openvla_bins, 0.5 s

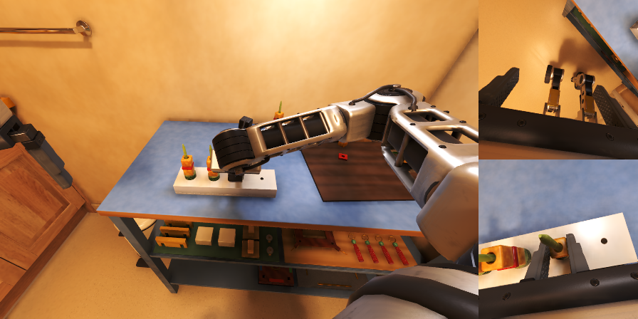R -4 26 523, 3 20 98, 100 3 -4, 25. L -310 45 251, 0 76 65, 90 -29 34, 110. Camera 1252, 0 -76 -65

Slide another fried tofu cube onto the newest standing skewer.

128 128 128 128 128 128 95 128 128 128 128 128 128 255
